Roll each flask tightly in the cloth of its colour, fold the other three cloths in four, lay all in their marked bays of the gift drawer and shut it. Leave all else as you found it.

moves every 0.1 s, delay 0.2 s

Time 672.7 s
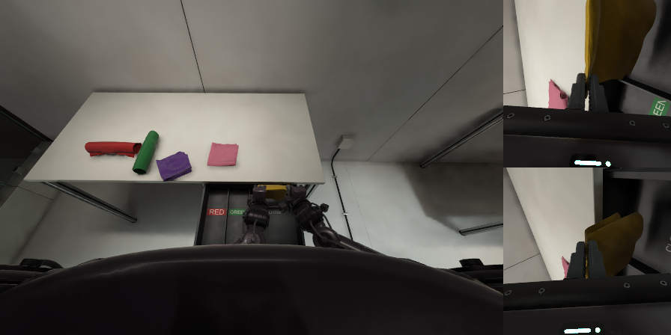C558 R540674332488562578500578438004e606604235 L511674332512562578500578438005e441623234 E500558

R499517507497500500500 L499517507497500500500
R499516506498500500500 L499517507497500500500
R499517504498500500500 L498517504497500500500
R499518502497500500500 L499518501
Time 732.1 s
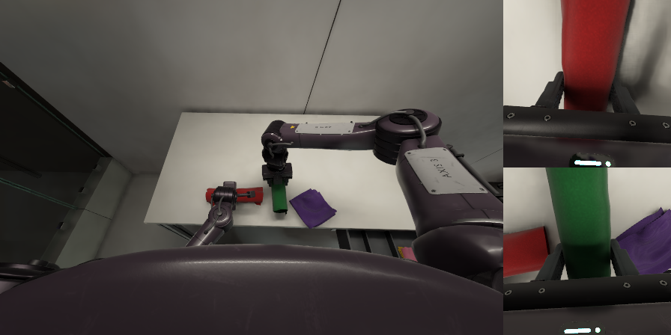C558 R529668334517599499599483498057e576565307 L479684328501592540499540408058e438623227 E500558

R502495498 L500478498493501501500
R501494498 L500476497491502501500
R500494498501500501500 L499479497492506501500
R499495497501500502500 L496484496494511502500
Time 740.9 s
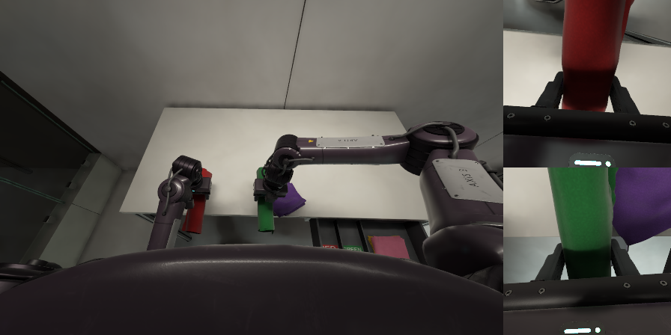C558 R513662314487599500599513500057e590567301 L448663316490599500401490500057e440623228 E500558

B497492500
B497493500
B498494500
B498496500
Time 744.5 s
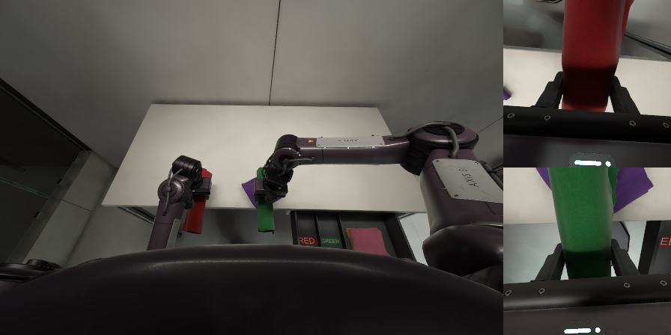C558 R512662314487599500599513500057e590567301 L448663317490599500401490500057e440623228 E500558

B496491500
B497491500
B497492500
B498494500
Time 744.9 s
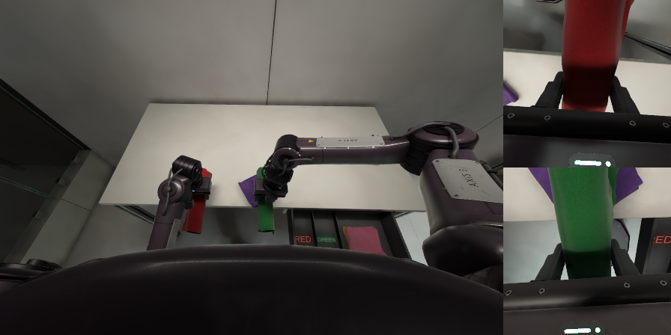C558 R512662314487599500599513500057e590567301 L448663317490599500401490500057e440623228 E500558

B498495500
B499496500
B499497500
hold
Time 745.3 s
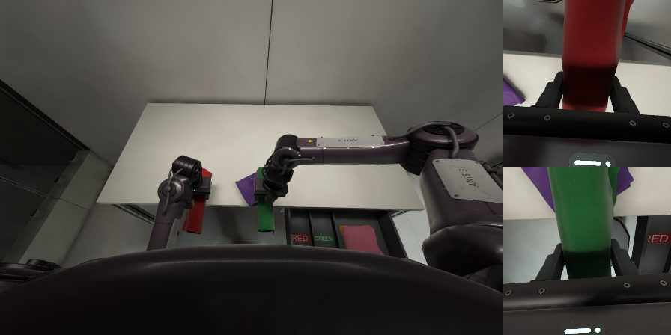C558 R512662314487599500599513500057e590567301 L448663317490599500401490500057e440623228 E500558

hold
B499498500
B498497500
B498495500
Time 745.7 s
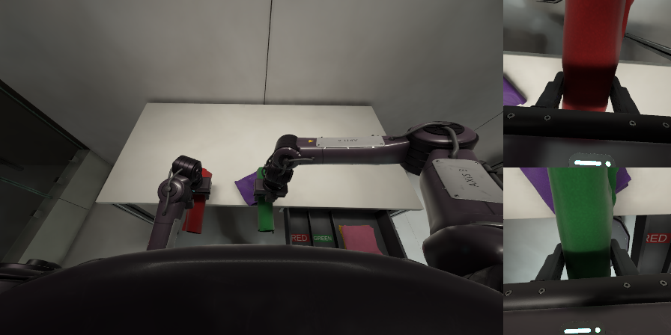C558 R512662314487599500599513500057e590567301 L448663317490599500401490500057e440623228 E500558

B498494500
B498493500
B497492500
B496491500
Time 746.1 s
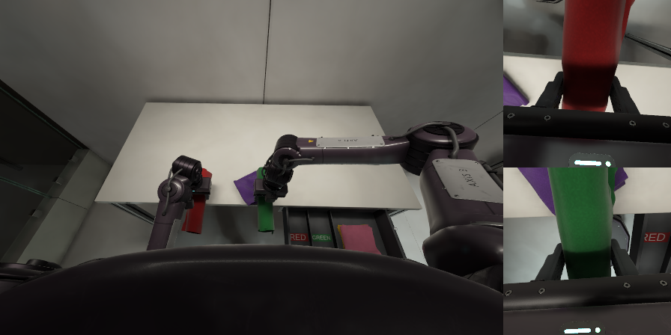C558 R513662314487599500599513500057e590567301 L448663316490600500400490500057e440623228 E500558

B496491500
B497491499
B497491500
B497491500
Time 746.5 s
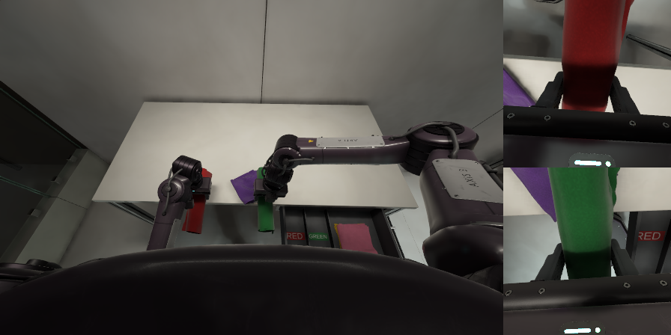C558 R512662314487599500599513500057e590567301 L448663316490599500401490500057e440623228 E500558

B497491500
B497492500
B497494500
B498495500
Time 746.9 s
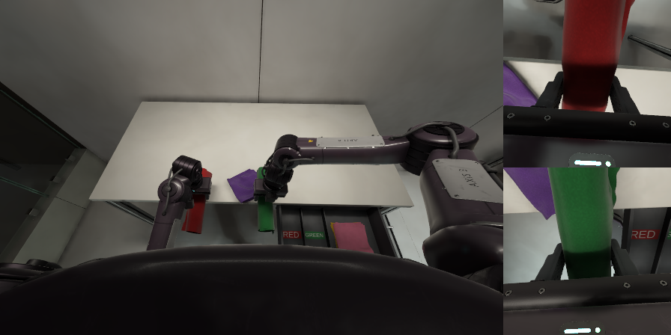C558 R513662314487599500599513500057e590567301 L448663317490599500401490500057e440623228 E500558

B499496500
hold
B499499500
hold
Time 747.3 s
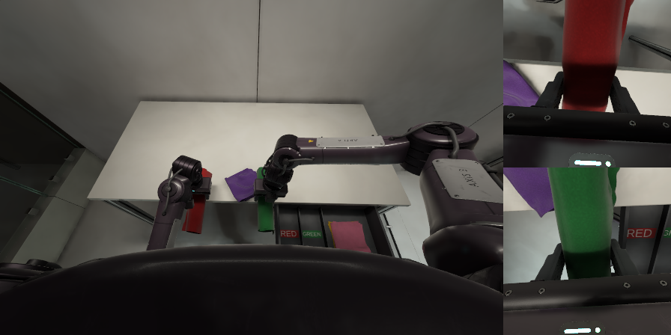C558 R512662314487599500599513500057e589567301 L448663317490599500401490500057e439623229 E500558

B499498500
B499496500
B498495500
B498494500
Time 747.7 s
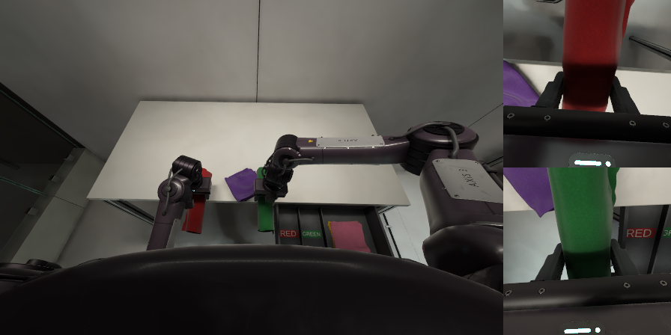C558 R513662314487599500599513500057e590567301 L448663316490600500400490500057e440623228 E500558

B497493500
B497492500
B497491499
B496491500
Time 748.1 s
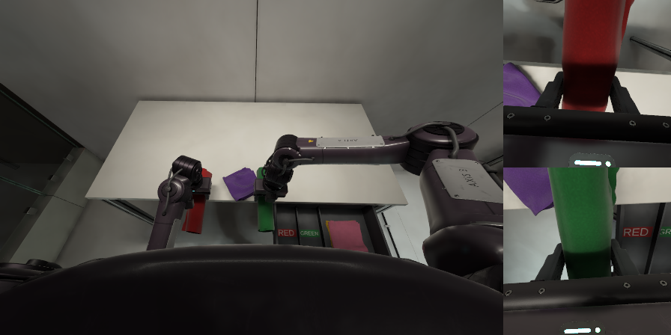C558 R512662314487599500599513500057e590567301 L448663316490599500401490500057e440623228 E500558

B496491500
B497491500
B497491500
B497491500
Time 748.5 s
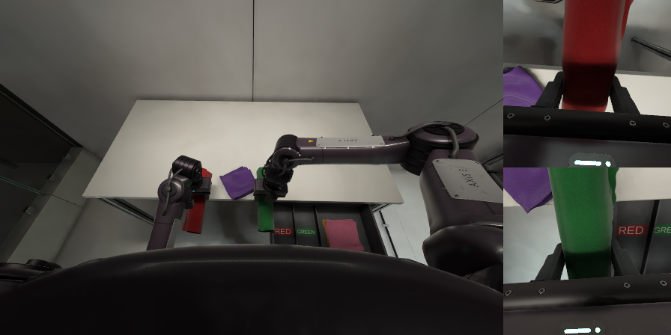C558 R512662314487599500599513500057e590567301 L448663317490599500401490500057e440623228 E500558

B497492500
B497494500
B498495500
B499496500
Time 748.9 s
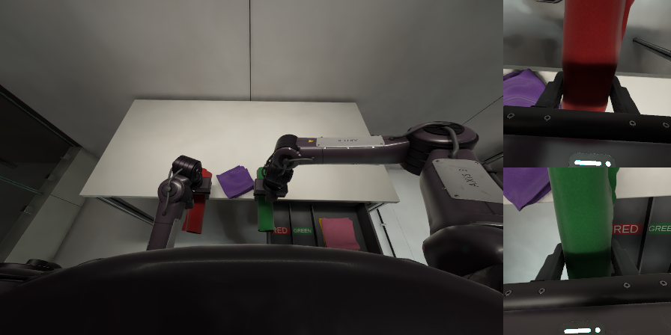C558 R512662314487599500599513500057e590567301 L448663317490599500401490500057e440623228 E500558

hold
hold
B499499500
B499498500
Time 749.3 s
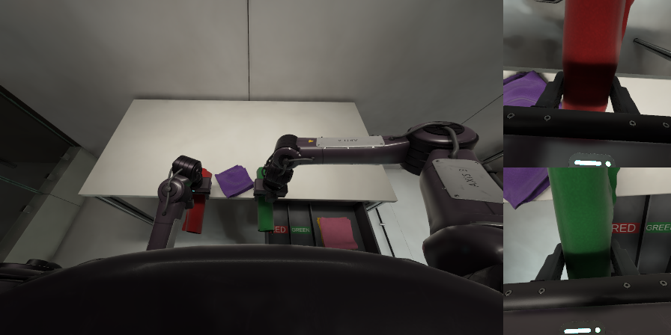C558 R512662314487599500599513500057e589567301 L447663317490599500401490500057e439623228 E500558

B499496500
B498495500
B497493500
B497492499
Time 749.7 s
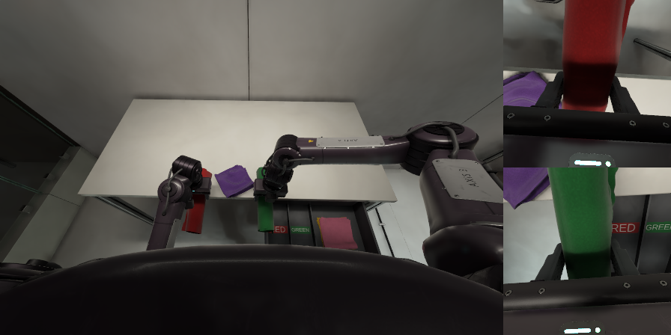C558 R513662314487599500599513500057e590567301 L448663316490600500400490500057e440623228 E500558

B497492500
B497492500
B497491500
B496490500
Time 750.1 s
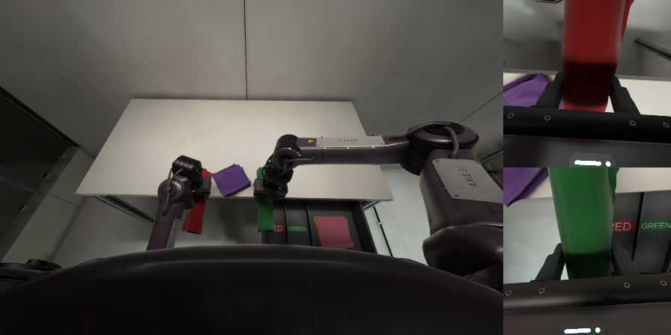C558 R512662314487599500599513500057e590567301 L448663316490599500401490500057e440623228 E500558

B496491500
B497491500
B497492500
B497493500
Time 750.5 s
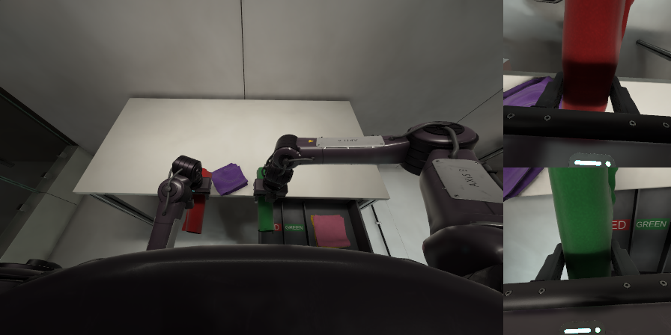C558 R512662314487599500599513500057e590567301 L448663317490599500401490500057e440623228 E500558

B498494500
B498495500
B498496500
hold
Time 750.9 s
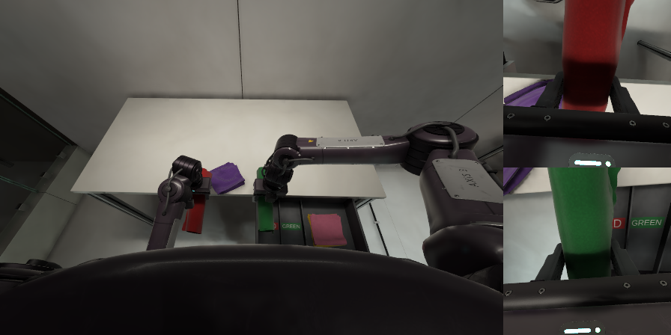C558 R512662314487599500599513500057e590567301 L448663317490599500401490500057e440623228 E500558

hold
B500499500
B499498500
B499497500
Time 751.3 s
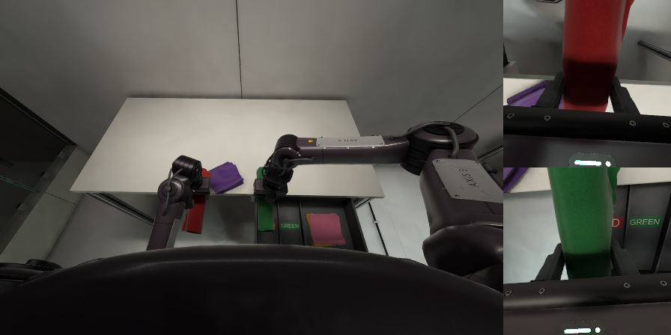C558 R512662314487599500599513500057e589567301 L448663317490599500401490500057e440623228 E500558

B498495500
B498494500
B497493500
B497492499
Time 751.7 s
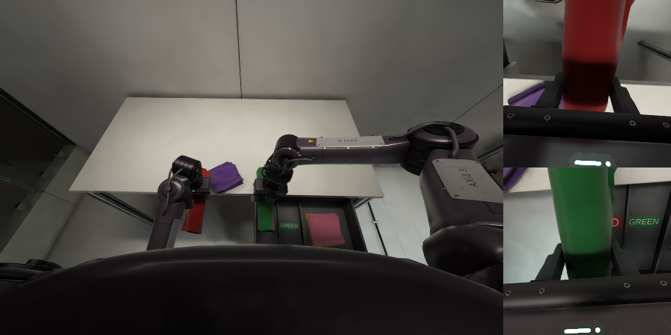C558 R513662314487599500599513500057e590567301 L448663316490600500400490500057e440623228 E500558

B496490500
B496489500
B496489500
B496488500
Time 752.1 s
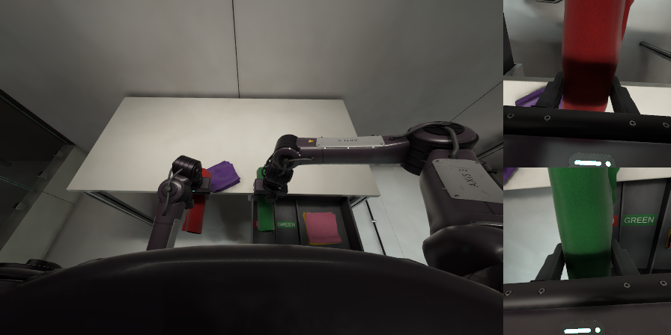C558 R513662314487599500599513500057e591567301 L448663316490600500400490500057e441623228 E500558

B495487500
B494486500
B494486500
B495486500
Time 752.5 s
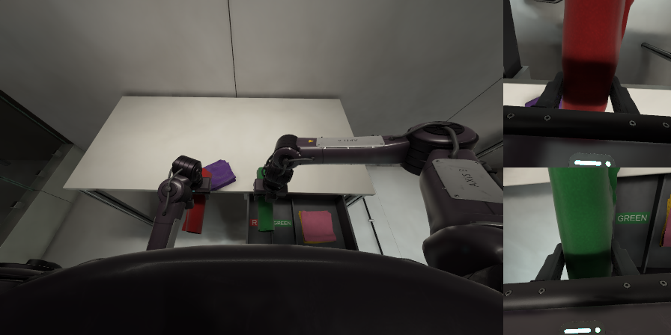C558 R513662314487599500599513500057e591567300 L448663316490599500401490500057e441623228 E500558

B495485499
B494484499
B494484500
B494485500
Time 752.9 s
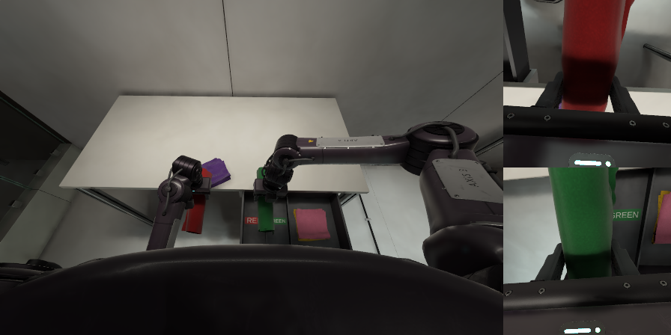C558 R513662314487599500599513500057e591567301 L448663317490600500400490500057e441623228 E500558

B494484500
B494484500
B494485500
B494485500
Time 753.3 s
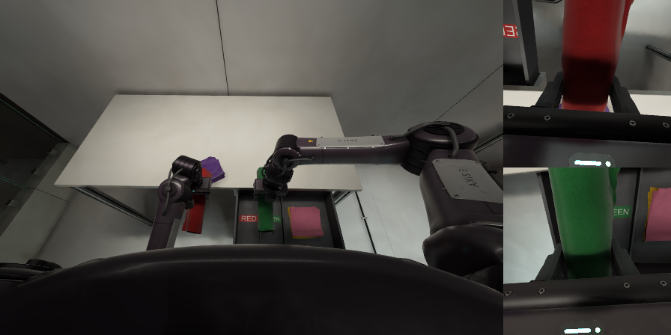C558 R513662314487599500599513500057e591567301 L448663317490599500401490500057e441623228 E500558

B494485500
B495486500
B495487500
B495487500
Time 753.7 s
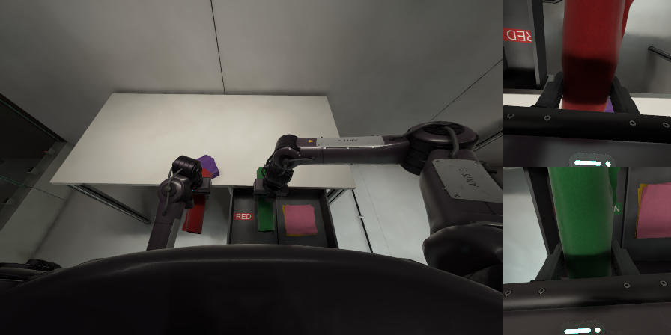C558 R512662314487599500599513500057e590567301 L448663317490599500401490500057e440623228 E500558

B495488500
B496489500
B496490500
B497491500
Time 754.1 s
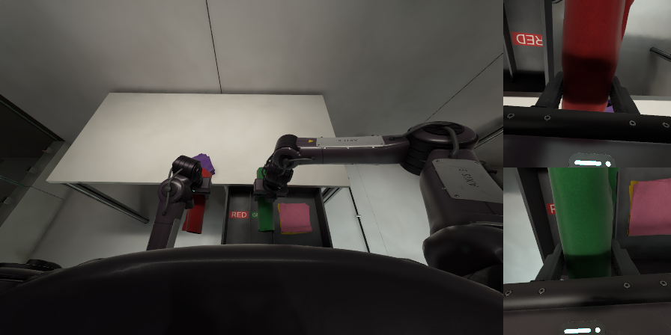C558 R512662314487599500599513500057e590567301 L448663317490599500401490500057e440623228 E500558

B497492500
B497493500
B498495500
B499496500
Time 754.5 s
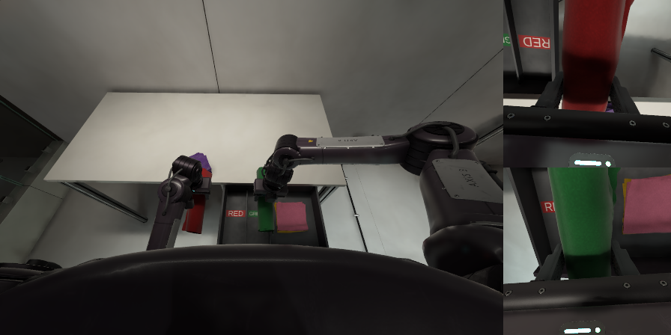C558 R512662314487599500599513500057e590567301 L448663317490599500401490500057e440623228 E500558

B499497500
hold
hold
hold
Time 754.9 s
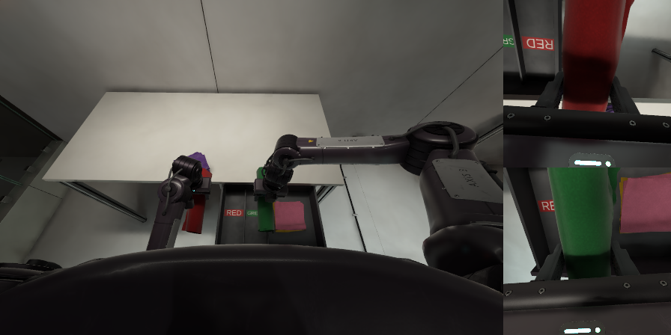C558 R512662314487599500599513500057e589567301 L448663317490599500401490500057e439623228 E500558

hold
hold
hold
hold
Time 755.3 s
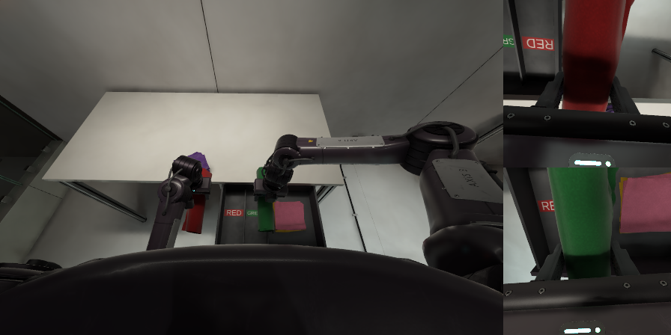C558 R513662314487599500599513500057e590567301 L448663317490599500401490500057e440623228 E500558

hold
hold
hold
hold
hold
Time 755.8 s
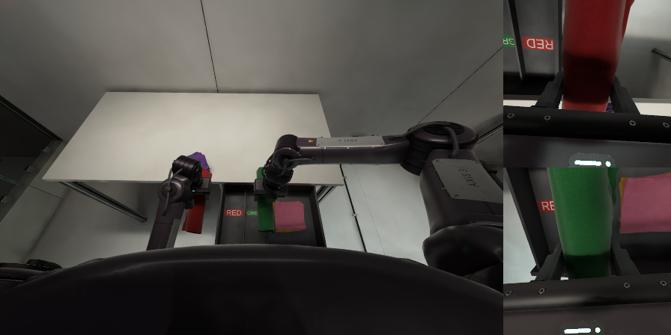C558 R512662314487599500599513500057e590567301 L448663317490599500401490500057e440623228 E500558

R496499497
R491500496500500501500
R483502494
R476503491500500502500
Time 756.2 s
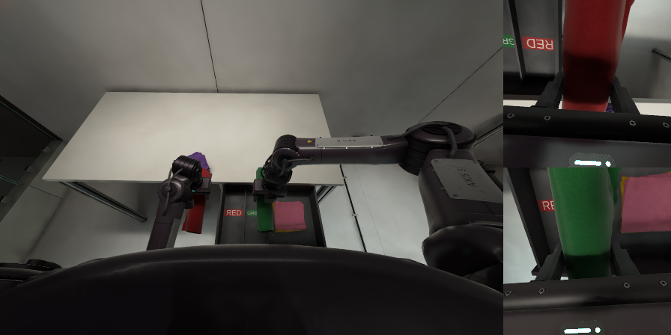C558 R511663313486599500599514500057e588567301 L448663317490599500401490500057e440623228 E500558

R473506490500501502500
R473509490500501502500
R474511491500500503500
R476514492501500503500
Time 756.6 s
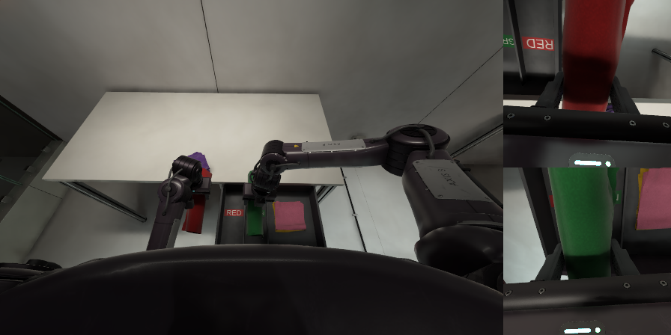C558 R499666310484599500599516499058e580572304 L448663317490599500401490500057e440623228 E500558

R479518494501501503500
R483522496500501504500
R487525498
R491526499500500503500
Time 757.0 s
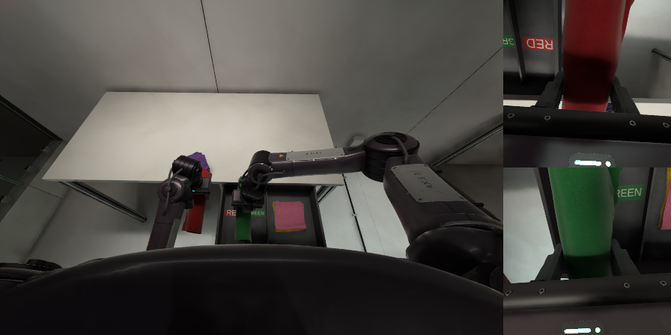C558 R490674308479598500598521498058e574579303 L448663317490600500400490500057e440623228 E500558

R493527499
R496528499501500502500
R497528499501500502500
R499528499500500502500
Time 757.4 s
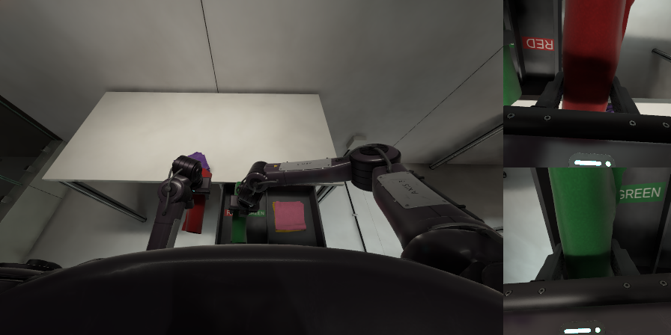C558 R486687308476597501597524498058e569585300 L448663317490600500400490500057e440623228 E500558

R500527499e490510495
R501525498
R501518499
R501511499
